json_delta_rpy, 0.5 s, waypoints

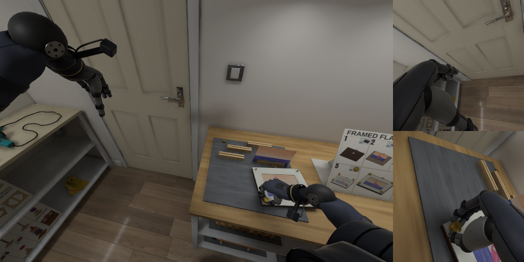R 311 -391 46, 0 0 -100, 94 34 0, 13, tips 15 31 124, 24 59 125, 6 60 126, -10 41 57, -21 41 52. L 609 142 441, 0 0 -100, -100 0 0, 96, tips 15 12 123, 21 -106 124, 4 -106 125, -13 -107 122, -28 -104 102. Base. Camera 130 -24 686, 72 -21 -66, -28 -96 0

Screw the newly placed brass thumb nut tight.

{"right": {"position": {"x": 0.5, "y": 0.7, "z": -0.1}, "rotation": {"roll": -0.2, "pitch": 0.3, "yaw": -61.2}, "grip": 0.00, "thumb": {"thumb_x": 0.8, "thumb_y": 12.5, "thumb_z": -3.8}, "index": {"index_x": -1.8, "index_y": -6.1, "index_z": -2.1}, "middle": {"middle_x": -0.5, "middle_y": -8.1, "middle_z": -4.0}, "ring": {"ring_x": -1.0, "ring_y": 1.0, "ring_z": -1.0}, "little": {"little_x": 0.3, "little_y": 0.0, "little_z": -0.1}}, "left": {"position": {"x": 0.3, "y": -0.3, "z": 0.5}}, "base": {"forward": 0.1, "left": -0.3, "turn_left": 0.0}}
